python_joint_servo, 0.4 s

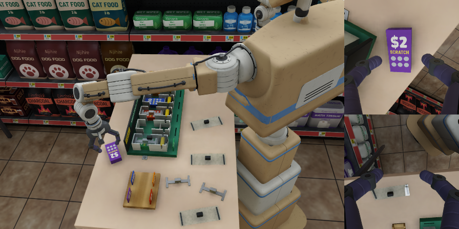R joints 102 25 -111 118 -70 2 46, 325 -189 177, 0 0 -100, -70 71 0, 54, tips 0 -36 146, 0 35 146. L joints 86 65 -125 51 -58 29 -15, 314 617 80, -2 -12 -99, 13 98 -13, 59, tips 0 38 146, 0 -37 146. Torso joints 637. Base. Camera -501 733 1051, 61 -32 -72, -52 -85 -6
right.servo_j([1.786, 0.435, -1.944, 2.055, -1.229, 0.043, 0.809])
right.gripper.move(0.054)
right.move_thumb(0.000, -0.036, 0.146)
right.move_index(0.000, 0.035, 0.146)
left.servo_j([1.494, 1.127, -2.188, 0.887, -1.019, 0.505, -0.259])
left.gripper.move(0.059)
left.move_thumb(0.000, 0.038, 0.146)
left.move_index(0.000, -0.037, 0.146)
torso.move(0.637)
base.move(0.000, 0.000, 0.000)

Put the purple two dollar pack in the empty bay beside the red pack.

right.servo_j([1.786, 0.434, -1.944, 2.053, -1.229, 0.044, 0.808])
right.move_thumb(0.000, -0.035, 0.146)
right.move_index(0.000, 0.036, 0.146)
left.servo_j([1.476, 1.122, -2.175, 0.896, -0.999, 0.487, -0.241])
left.move_thumb(0.000, 0.039, 0.146)
left.move_index(0.000, -0.038, 0.146)
